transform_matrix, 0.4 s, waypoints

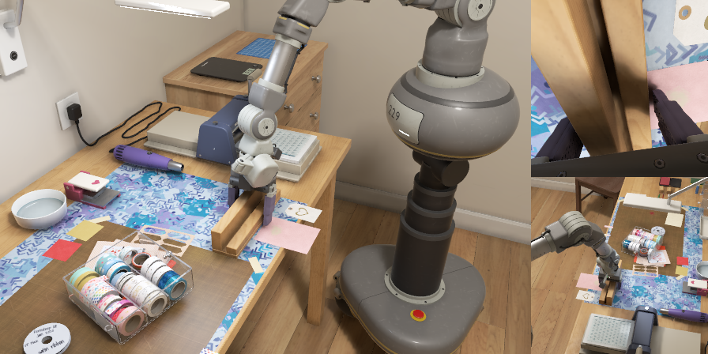R 606 84 17, 14 15 -98, -71 70 1, 78. Camera 939 1021 757, -31 -78 -54, -93 37 0
matrix: -0.690 -0.709 0.143 0.606 -0.693 0.705 0.151 0.084 -0.208 0.005 -0.978 0.017; gripper: 0.078

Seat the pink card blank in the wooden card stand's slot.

matrix: -0.688 -0.709 0.152 0.606 -0.694 0.705 0.147 0.084 -0.211 -0.004 -0.978 0.050
